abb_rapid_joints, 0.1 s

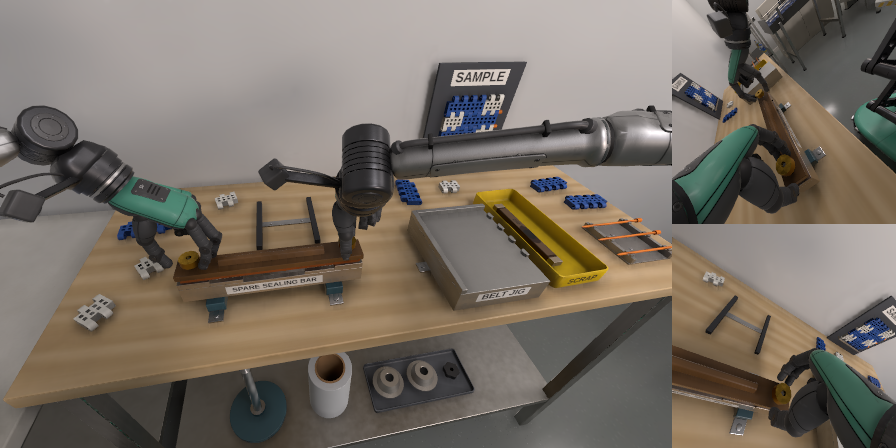R joints 116 43 -110 116 62 -77 93, 514 -119 949, -2 0 -100, 97 -26 -1, 38, tips 15 20 124, 24 73 125, 7 74 125, -10 41 64, -22 40 57. L joints 100 49 -93 88 122 -67 -60, 519 135 945, 0 1 -100, 4 100 1, 39, tips 15 -20 124, 24 -74 126, 6 -74 125, -10 -41 64, -22 -40 57. Torso joints 232. Base. Head -12 31. Camera 149 -18 1294, 76 -17 -63, -20 -98 3
T_ROB_R: MoveAbsJ [116.2,42.6,-110.4,115.9,61.7,-77.0,93.2], vmax, fine, tool0;
T_ROB_R: g_MoveTo 38.5;
T_ROB_R: Set_thumb [14.9,20.1,124.2];
T_ROB_R: Set_index [23.8,73.4,125.1];
T_ROB_R: Set_middle [6.5,73.8,125.2];
T_ROB_R: Set_ring [-9.7,41.0,63.7];
T_ROB_R: Set_little [-21.6,39.7,56.8];
T_ROB_L: MoveAbsJ [99.6,48.6,-93.4,87.7,122.0,-67.4,-59.8], vmax, fine, tool0;
T_ROB_L: g_MoveTo 38.9;
T_ROB_L: Set_thumb [14.6,-20.0,124.1];
T_ROB_L: Set_index [23.9,-73.6,125.5];
T_ROB_L: Set_middle [6.2,-74.2,124.9];
T_ROB_L: Set_ring [-10.0,-41.0,63.8];
T_ROB_L: Set_little [-22.0,-39.7,57.0];
Set_torso [232.2];
Set_base [0.0,0.0,0.0];
Set_head [-11.6,31.4];

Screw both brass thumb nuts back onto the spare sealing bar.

T_ROB_R: MoveAbsJ [115.5,51.0,-110.2,117.2,64.2,-59.8,64.4], vmax, fine, tool0;
T_ROB_R: g_MoveTo 38.6;
T_ROB_R: Set_thumb [14.9,19.5,124.6];
T_ROB_R: Set_index [23.8,73.3,125.2];
T_ROB_R: Set_middle [6.6,73.9,125.3];
T_ROB_R: Set_ring [-9.7,40.8,64.7];
T_ROB_R: Set_little [-21.5,39.8,57.9];
T_ROB_L: MoveAbsJ [104.5,56.0,-99.7,101.2,109.6,-51.2,-27.8], vmax, fine, tool0;
T_ROB_L: g_MoveTo 38.7;
T_ROB_L: Set_thumb [14.5,-19.5,124.2];
T_ROB_L: Set_index [23.3,-73.4,125.5];
T_ROB_L: Set_middle [6.2,-74.5,125.0];
T_ROB_L: Set_ring [-9.7,-40.9,64.8];
T_ROB_L: Set_little [-21.6,-39.8,58.0];
Set_base [-0.2,-0.1,0.0];
